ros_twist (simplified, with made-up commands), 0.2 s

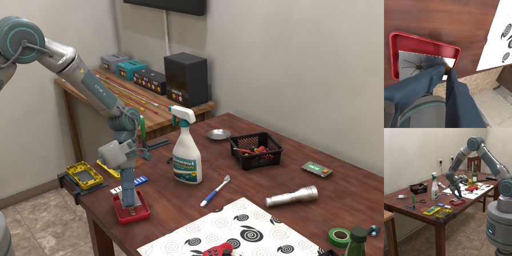R 256 -442 57, -42 -5 -91, -83 -39 40, 9. Base. Camera -770 -752 780, 90 9 -42, 8 -100 -5

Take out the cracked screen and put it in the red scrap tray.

twist: {linear: {x: 0.003, y: 0.002, z: -0.019}, angular: {x: 0.00, y: 0.00, z: 0.00}}
gripper: {position: 0.008}
cmd_vel: {linear: {x: 0.000, y: 0.000}, angular: {z: 0.00}}
